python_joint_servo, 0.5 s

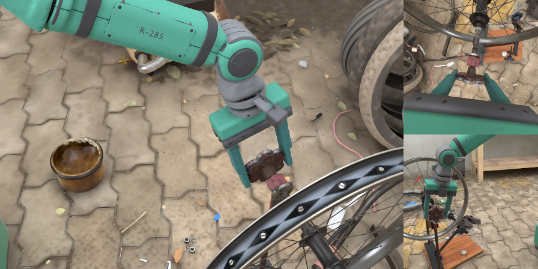R joints 4 31 -12 29 -4 -46 -92, 705 -39 402, 26 -13 -96, -95 -21 -23, 78. Camera 479 -500 1075, 14 64 -76, 98 -22 0
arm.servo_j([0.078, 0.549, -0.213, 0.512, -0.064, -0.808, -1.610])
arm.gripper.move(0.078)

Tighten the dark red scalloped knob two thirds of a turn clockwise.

arm.servo_j([0.165, 0.301, -0.201, 0.808, -0.050, -0.502, -1.634])
arm.gripper.move(0.068)
